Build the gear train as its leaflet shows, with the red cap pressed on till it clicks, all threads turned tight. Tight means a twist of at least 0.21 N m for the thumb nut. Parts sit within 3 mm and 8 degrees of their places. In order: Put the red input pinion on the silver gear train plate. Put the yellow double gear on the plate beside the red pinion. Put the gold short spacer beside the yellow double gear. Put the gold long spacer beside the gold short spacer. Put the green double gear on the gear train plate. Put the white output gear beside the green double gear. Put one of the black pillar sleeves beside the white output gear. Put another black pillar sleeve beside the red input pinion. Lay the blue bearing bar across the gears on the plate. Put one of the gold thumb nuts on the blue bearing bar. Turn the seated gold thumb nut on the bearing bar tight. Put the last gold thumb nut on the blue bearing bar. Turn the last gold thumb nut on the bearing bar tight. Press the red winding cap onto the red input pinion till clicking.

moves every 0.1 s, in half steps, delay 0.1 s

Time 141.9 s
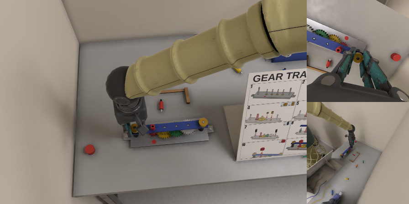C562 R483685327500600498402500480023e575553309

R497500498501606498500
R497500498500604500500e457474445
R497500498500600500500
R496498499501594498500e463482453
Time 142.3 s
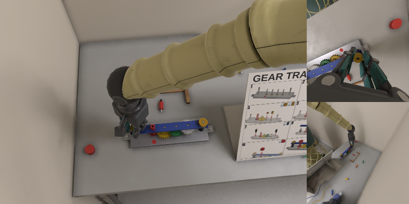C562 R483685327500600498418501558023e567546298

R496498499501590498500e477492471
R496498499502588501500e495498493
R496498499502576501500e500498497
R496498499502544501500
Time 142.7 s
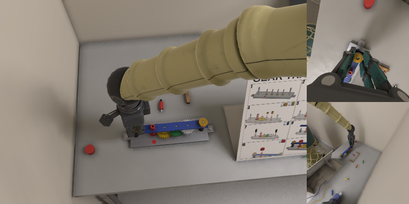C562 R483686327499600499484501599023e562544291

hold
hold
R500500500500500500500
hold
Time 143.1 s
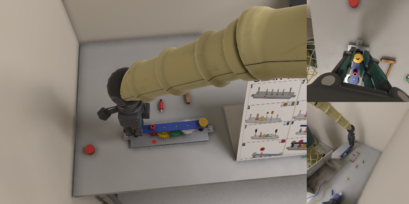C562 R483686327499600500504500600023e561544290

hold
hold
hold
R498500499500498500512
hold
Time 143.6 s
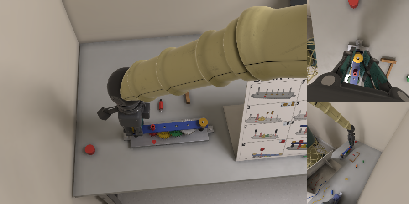C562 R483686327499600500505500600023e561544290

R496498499
hold
R500500500500474500500
R501500498499426502500e533514545
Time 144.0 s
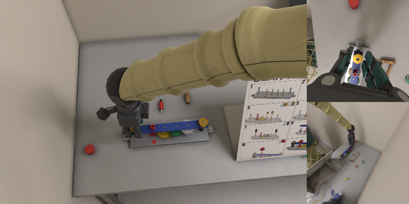C562 R482685326499600500504500600035e561544290

R502500501499394502500e548524564
R503502502500386500500
R500502500500386500500e544534561
R500500497498384499500
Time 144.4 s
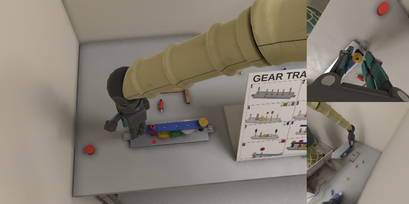C562 R483686327499600499439500579035e569548301

R502500501498384499500e542542557
R502502501500386500500
R500500500500386500500e537544547
R500500497498384499500
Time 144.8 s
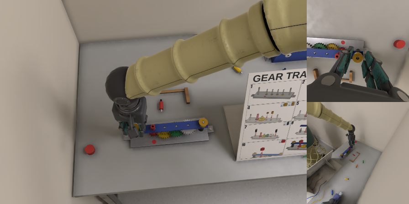C562 R483686327501600499400501503035e578557313

R500502500497386500500e530544539
R500502500499388502500e528542535
R500500500500390500500
R500500497500390500500e520538526
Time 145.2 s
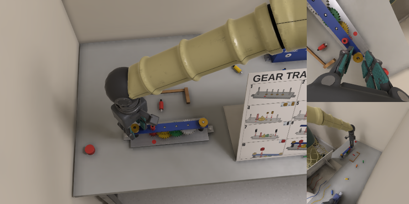C562 R482685327501600499434500425035e585566322

R498500499498390499500e522542527
R500502500500392500500
R500502500500394500500e519534521
R501500498500396500500
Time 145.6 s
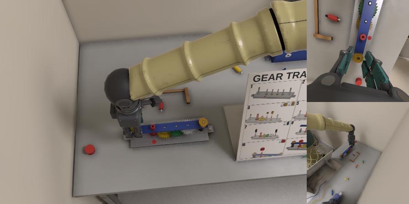C562 R482685327501600500501500400035e590574327

R500500500498396499500e516532518
R500500500498394499500
R500502500500394500500e516532515
R500500497499396502500
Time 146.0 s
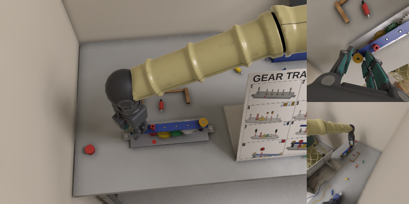C562 R482685327501600501580500439035e593581331

R498500499499400502500e513528513
R499500502500400500500e511528512
R500502500500400500500
R500500500498400499500e508526509
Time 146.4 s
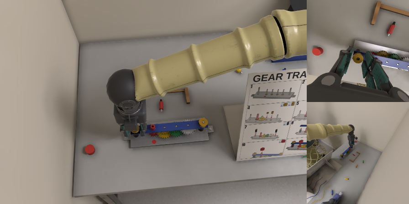C562 R482685326499600501600501503035e596588334

R500498497498400499500
R500500500500402500500e509522507
R500500500500434500500
R500500500500474500479
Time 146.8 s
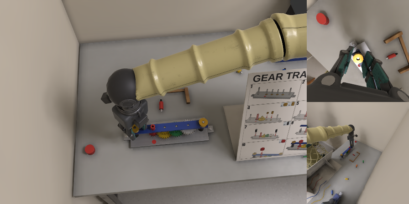C562 R482685326499600500563500578035e598592336

R500500500
hold
hold
R498500499500504500500
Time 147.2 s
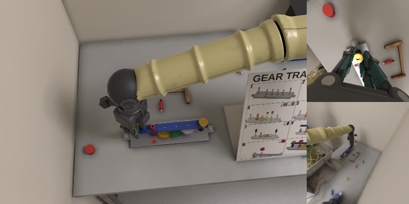C562 R483685326499600500553500585023e598593336

R498500499500534500500e498498499
R498500499500574500500
R498500499502596501500e492480494
R498500499502602501500
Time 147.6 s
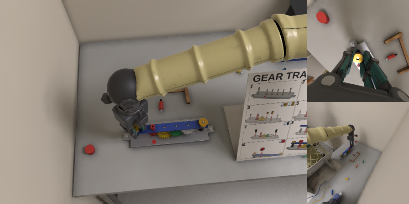C562 R483685326499600500574500567023e597591335

R497500500500602500500e492476491
R497500500500602500500
R498500499502600501500e489472488
R498500499503602500500e490476490
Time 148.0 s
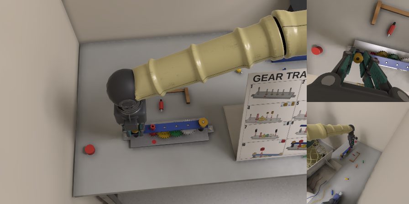C562 R483686326500600500600500495023e595586334

R497500500503604500500
R499500502502606501500e484470485
R497500500502606501500
R500500500501604498500e484466482
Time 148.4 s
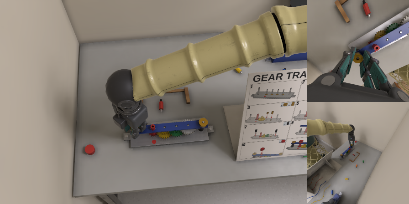C562 R483686326500600501567500426023e593580331

R498500499501604498500e481470482
R498500499503606500500e482468481
R498500499503608500500
R500500500503610500500e479462475
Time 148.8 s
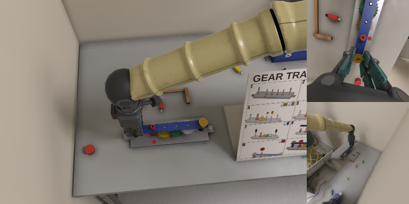C562 R483686326501600500503500400023e589573327

R498498499503610500500
R498498499501610498500e474460469
R498498499501610498500
R498498499503610500500e472458462
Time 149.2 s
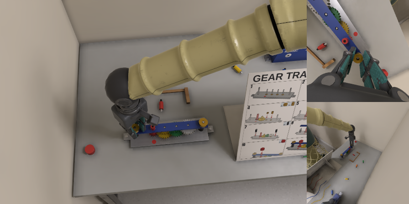C562 R483686326501600499428500431023e584565321

R498498499503614500500
R498498499501616498500e465458454
R498498499501616498500
R498498499503614500500e460458448
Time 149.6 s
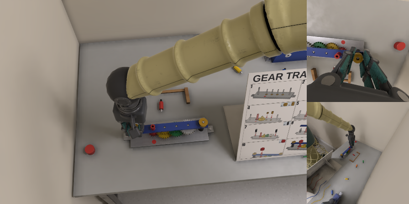C562 R483686326500600498400500510023e578556313

R498498499503614500500
R497498498501616498500e453466440
R497496498501616498500
R496496499500608500500
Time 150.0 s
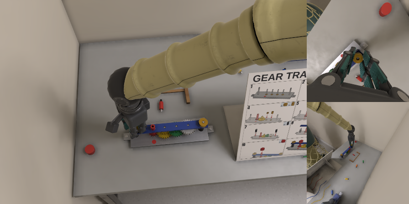C562 R483686327499600499444501583023e569548301

R496496499502566501500e472484462
R496496499503522500500
hold
hold
